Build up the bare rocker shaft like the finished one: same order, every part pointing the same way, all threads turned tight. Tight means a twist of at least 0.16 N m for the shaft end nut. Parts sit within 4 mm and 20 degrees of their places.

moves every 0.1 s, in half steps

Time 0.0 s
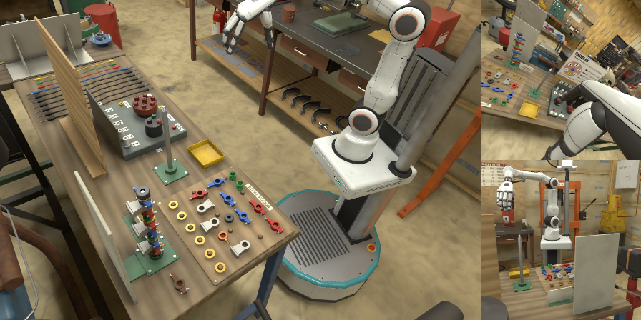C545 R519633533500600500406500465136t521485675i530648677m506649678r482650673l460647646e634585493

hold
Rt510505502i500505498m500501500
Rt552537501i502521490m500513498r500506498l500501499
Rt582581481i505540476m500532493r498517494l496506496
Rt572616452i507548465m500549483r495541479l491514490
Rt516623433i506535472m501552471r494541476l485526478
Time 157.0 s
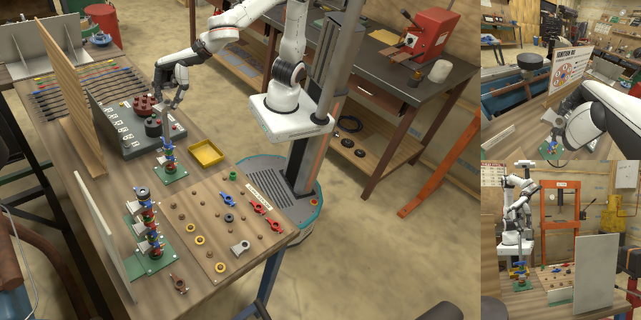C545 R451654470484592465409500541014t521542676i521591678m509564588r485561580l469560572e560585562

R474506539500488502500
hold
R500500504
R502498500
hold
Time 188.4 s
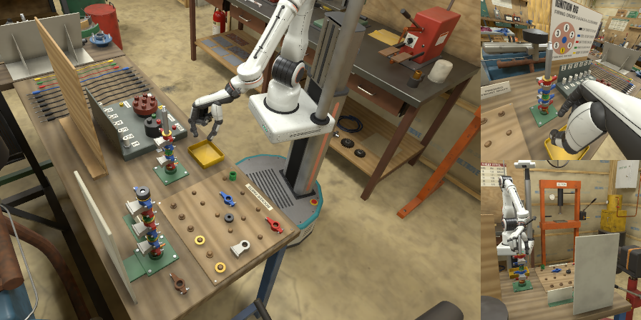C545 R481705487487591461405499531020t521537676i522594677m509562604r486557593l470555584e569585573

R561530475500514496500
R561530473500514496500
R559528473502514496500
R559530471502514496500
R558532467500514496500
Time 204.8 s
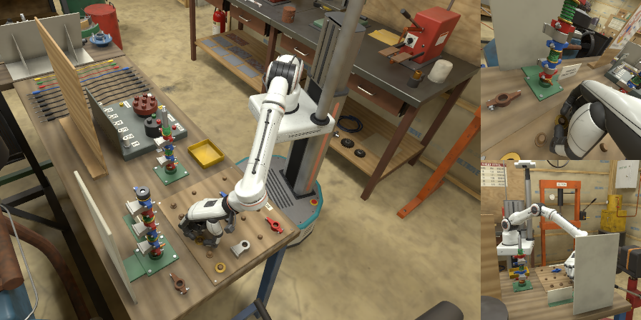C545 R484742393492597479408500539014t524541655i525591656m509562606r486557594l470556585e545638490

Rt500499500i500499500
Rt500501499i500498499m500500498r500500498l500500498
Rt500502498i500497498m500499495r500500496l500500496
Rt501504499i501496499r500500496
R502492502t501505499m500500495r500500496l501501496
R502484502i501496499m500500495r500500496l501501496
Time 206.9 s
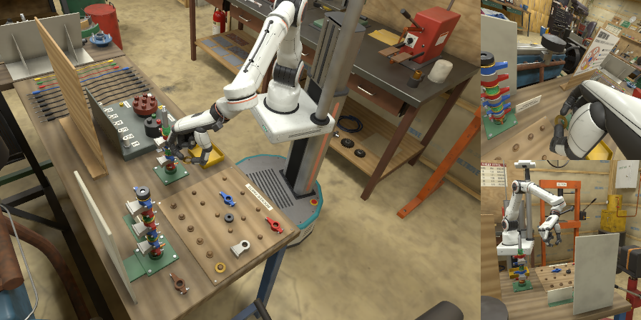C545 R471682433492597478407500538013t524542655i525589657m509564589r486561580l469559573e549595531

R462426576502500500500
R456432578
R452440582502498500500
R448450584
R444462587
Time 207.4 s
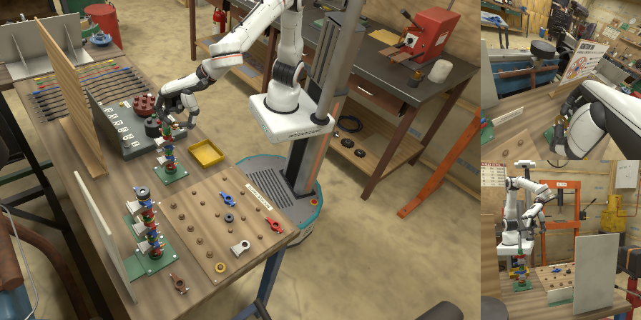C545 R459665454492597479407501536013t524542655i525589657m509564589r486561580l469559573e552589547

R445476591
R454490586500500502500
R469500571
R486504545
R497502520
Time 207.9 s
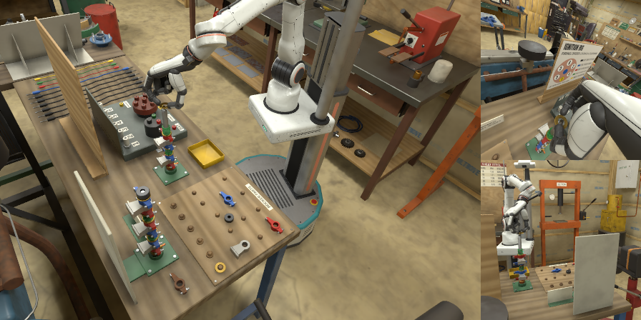C545 R448663473492597478407500536013t524542655i525589657m509564589r486561580l469559573e555586556

R500500506502500500500
hold
hold
hold
R498510502
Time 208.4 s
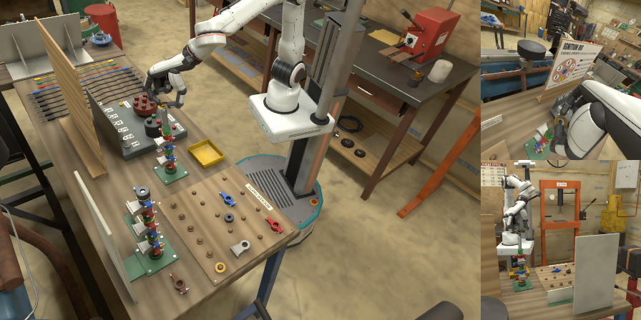C545 R448663474492597479407500536013t524542655i525589657m509564589r486561580l469559573e555586556

R494522504
R494528506
R498526504
R502526502498502502500
R504528502494506504500
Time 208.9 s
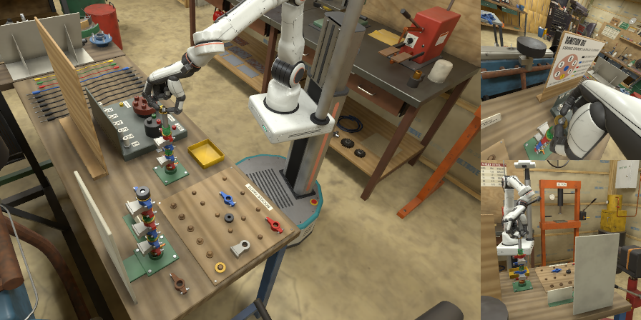C545 R447670474492597479407500536013t524542655i525589657m509564589r486561580l469559573e553587555

R502536504488508505500
R502546504482512509500
R502550504477512511500
R502546502480512509500
R502536502486508505500
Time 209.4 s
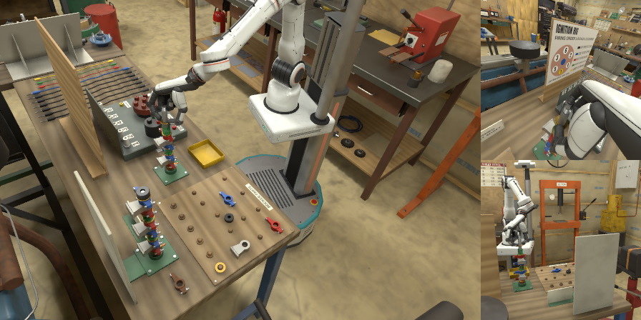C545 R447682474482592465411500545014t524542655i525589656m509564589r486561580l469559573e555586556

R502524502492504504500
R502512502
hold
hold
hold
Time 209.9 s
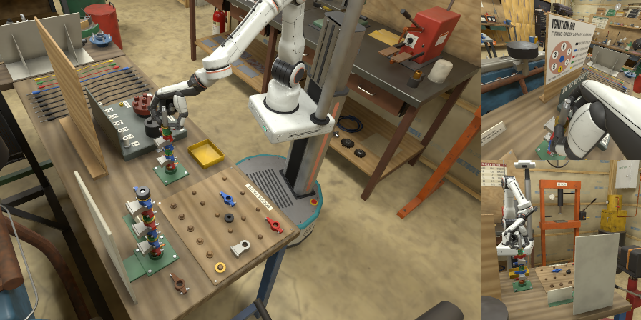C545 R447685474480590462412500547014t524542655i525590656m509564589r486561580l469559573e554587556

Rt501505500i500495501
Rt502497510i498508513m500499502
Rt499475521i495533522m500499507r500499502l501499502
Rt494457521i497552518m500499508r500497509l501498505
Rt499454511i500546505m500497512r500497511l502496506
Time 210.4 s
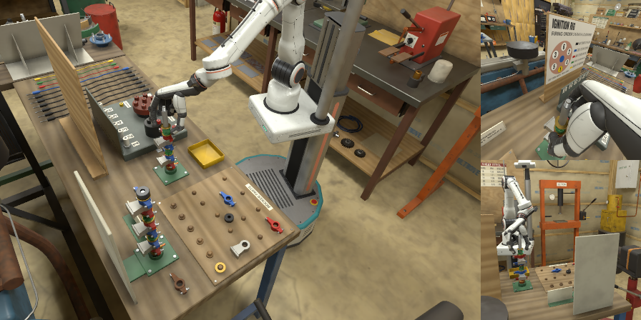C545 R447685473480590462412500547052t523519676i520622679m509563595r486559583l469558575e554587556

Rt499466500i502523498m500499511r500498509l500498505
Rt501482497i501510498r500499506l500499503
Rm500501503l500500502
Rl500500502
R502496504t500503501i500491502l501500504
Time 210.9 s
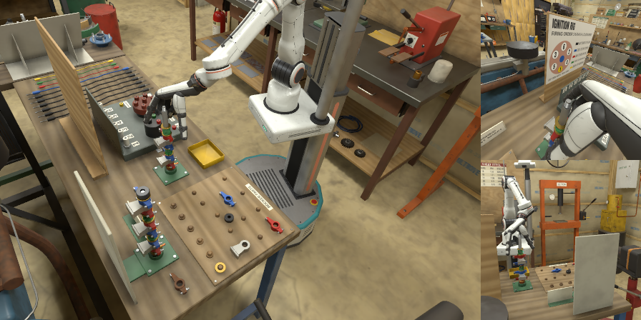C545 R447685473480590462412500547099t521485675i522648676m509562606r486557593l469556581e554587556

R504488508t500509501i500485502
R507482516500498500500t500511501i500483501
R516484533500492500500t500512500i500488500l500500501
R528490551500484500500t500511500i500489500
R547500564500476500500t500511500i500487500
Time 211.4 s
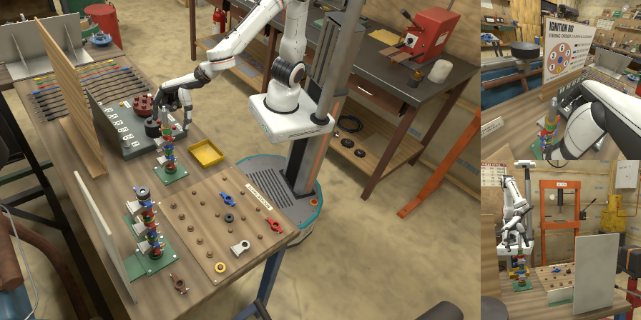C545 R452683481483590461408500539070t522502677i522625678m509562606r486557594l470555584e560585563

R563504565500470500500t500512500i500488500
R578510552502468498500t500511500i500488500
R587516532502468498500t500511500i500488500
R590524504502470498500t500510500i500488500
R591528484502474498500t500510500i500488500
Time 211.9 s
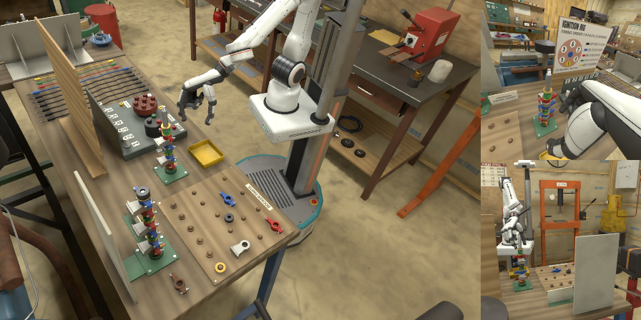C545 R474687490494591459401499512043t521519677i522605678m509562606r486557594l470555584e578587580

R588530468502478498500t500510500i500495500
R582530458500480498500t500510500i500495500
R579532448500482496500t500510500
R577532442500484496500t500501500i500496500
R573534438500486498500t501508499i501488498m500500497r500501497l500500498
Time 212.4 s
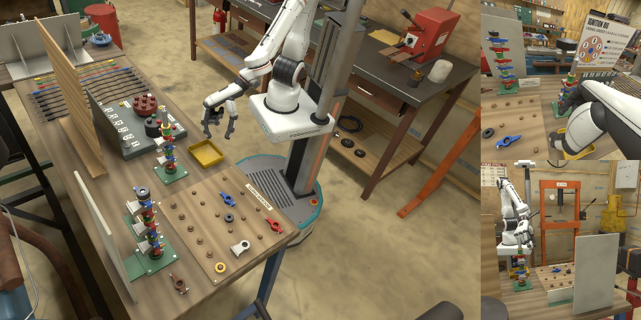C545 R496695477501591460400499496029t521530677i522599678m509561605r486557594l470555584e577587585

R571534435500486498500t500503500i499499500m500501500r499500500l500500501
R569534431500486498500t500508499i500495499m500500499r499500500l501500500
R566534429500488498500t500501500i499505501m500500502r500500502l501500501
R563534431500490498500t499500500
R564534429498490498500
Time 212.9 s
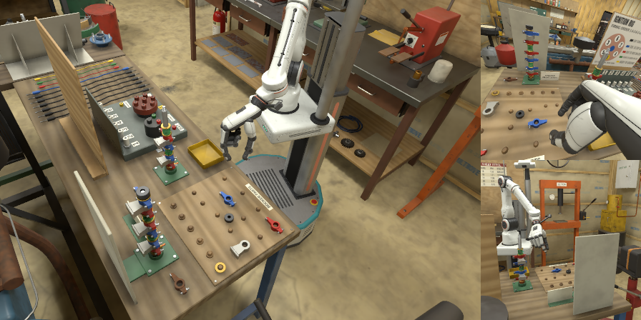C545 R514705459505592461401499485022t521535676i522597678m509562605r486557594l470555584e567585574

R562532429498490498500
R560532429498490498500
R558534427500490498500
R558534427500490498500
R556532425498492498500
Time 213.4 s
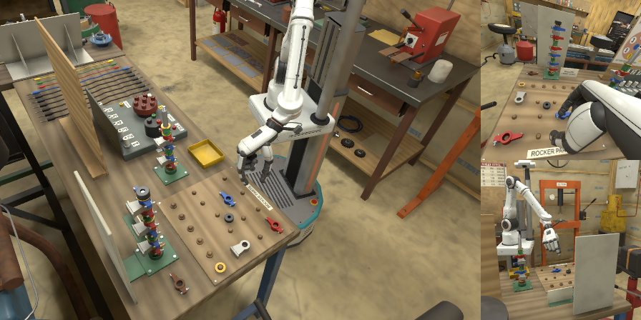C545 R530714439509592462403500477023t521535676i522597678m509562605r486557594l470555584e564586553

R556532427498492500500
R556534427498490500500
R556534427498490500500
R554532429498490500500
R551530432498488500500
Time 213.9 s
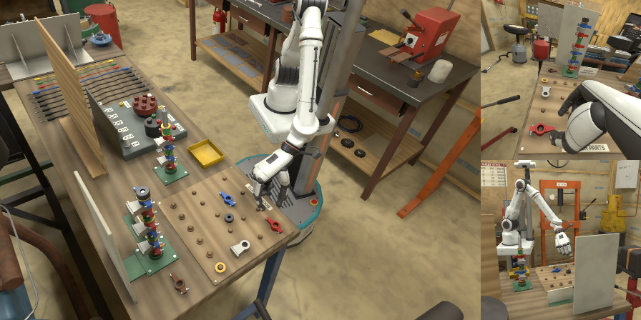C545 R544723422511592463405500470023t521535676i522597678m509562605r486557594l470555584e566592533

R543522448498488498500
R532514466498490498500
R517506483498494500500
hold
hold
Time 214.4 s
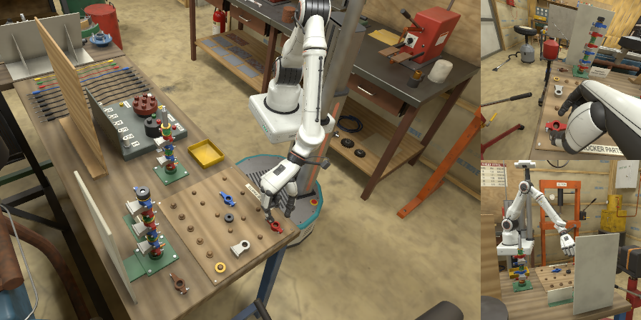C545 R551727413514592464407500463023t521535676i522597678m509562605r486557594l470555584e568596526

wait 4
R498498500
hold
hold
hold
R494508498
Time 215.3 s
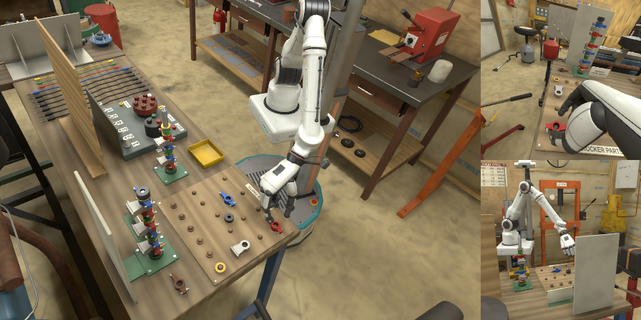C545 R551727413514592464407500463023t521535676i522597678m509562605r486557594l470555584e567596525

R488522491
R490536494
R496542498
R498536502
R500524502500500500500
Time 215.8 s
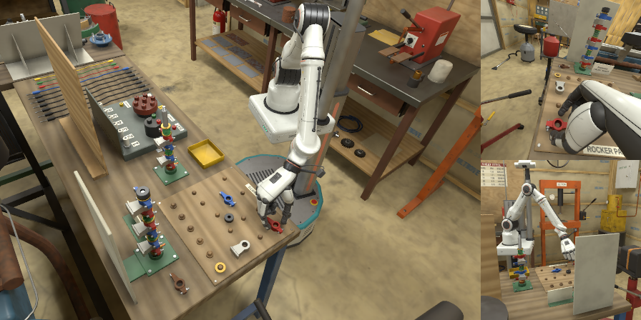C545 R549736411514592464407500463023t521535676i522597678m509562605r486557594l470555584e567600519

R500510502
hold
hold
Rt500502500i499497500
Rt500505500i499495500
Ri500494500
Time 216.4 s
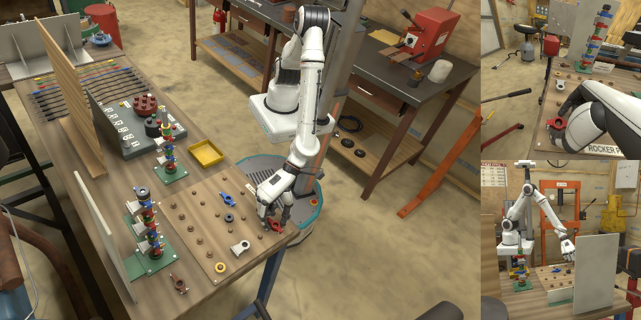C545 R549737411514592464407500463020t521537676i521595678m509562605r486557594l470555584e567601518

Rt500504500i500494500
Rt500504500i500494500
Ri500494500
Rt500499500i500498499
Rt501504499i501494498m500500499r500500499l500500499
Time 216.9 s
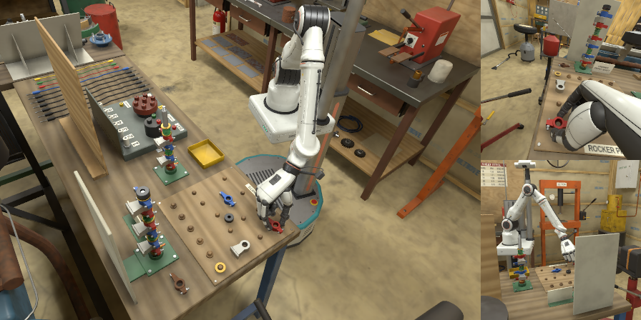C545 R549737411514592464407500463013t521541677i521589679m509562605r486557594l470555584e567601518

Rt501509498i502490497m500500496r500500496l500500497
Rt501513497i502488497l501500496
Rm500500495r500500496l501501496
R500496502t501513497i501488497m500500495r500500496l501501496
R500492502r500500496
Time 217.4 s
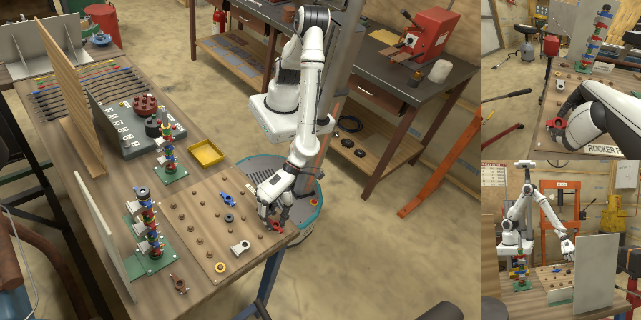C545 R549737411514592464407500463012t521541676i522587678m509562600r486557588l470556579e567601518

R500488502m500500496r500501496l500501497
R500484502t502513497m500500496r499501496l500501497
R498478504
R496470506m500500496r499501496l500501497
R486454509m500500496l500501497
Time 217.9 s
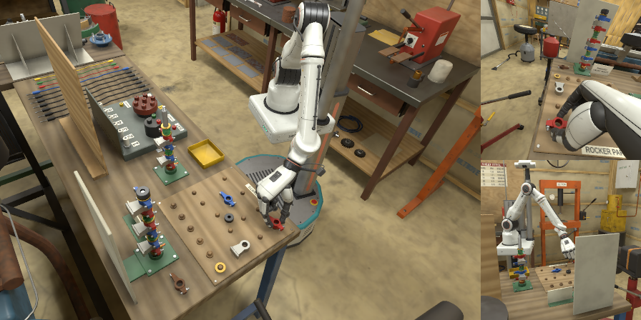C545 R549734411514592464407500463012t521542676i522587678m509562595r486558583l470558575e567599521

R473438517
R459424526m500501497r500502498l500501498
R450418532
R444416535500502500500
R444414537
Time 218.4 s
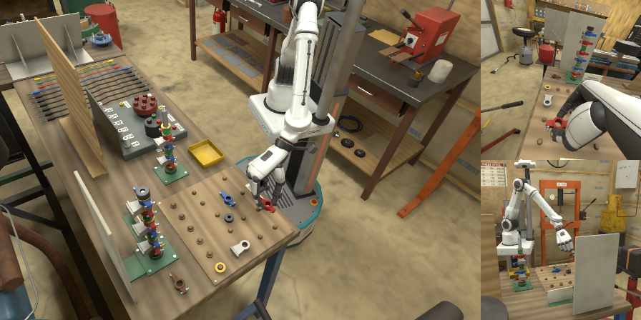C545 R538713418514592463407500463012t521542676i522587678m510563590r486560580l469559572e563590538

R444418539500502500500
R442418541500502500500
R440420543
R438422545502504500500
R436424547
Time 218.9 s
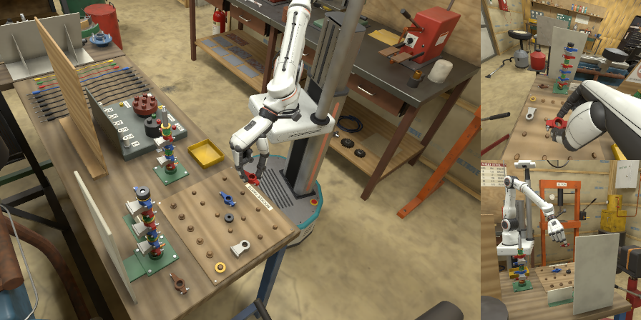C545 R522692429514592463406500465012t521542676i522587678m510563590r486560580l469559572e563586558

R438428547500502502500
R436430547500502502500
R431432551500504500500
R431436551502504500500
R429438553502504502500
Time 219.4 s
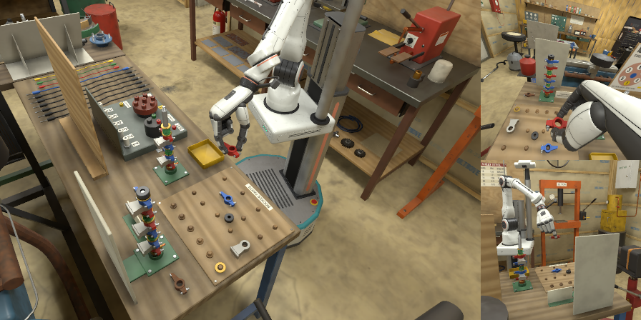C545 R504674442513592463405501467012t521542676i522587678m510563590r486560580l469559572e567585571

R425442554
R423446558500504500500
R421452558
R419456556502504502500
R415462554
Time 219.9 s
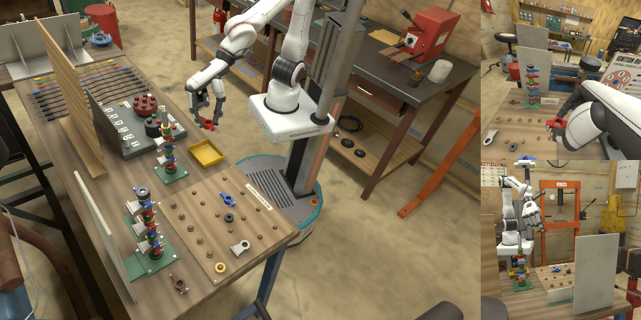C545 R484660457512592462405501470012t521542676i522587678m510563590r486560580l469559572e571585574

R413468554502504502500
R409476554
R409482552500504502500
R408490548
R412496542500504502500
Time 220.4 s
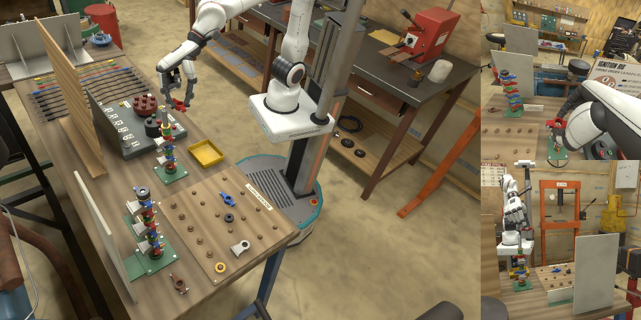C545 R462654469511592462404500472012t521542676i522587678m510563590r486560580l469559572e566585568

R426504532
R447506523
R473504513
hold
hold
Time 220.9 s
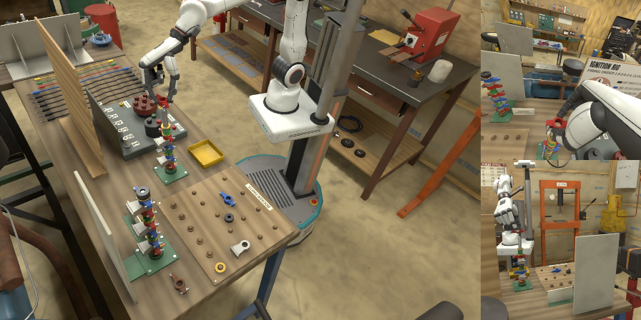C545 R447656475511592462404500473012t521542676i522588678m510563590r486560580l469559572e559585565

hold
Rt503513497m500501499r500501499
R502498502500502500500
R500506502
R500520502
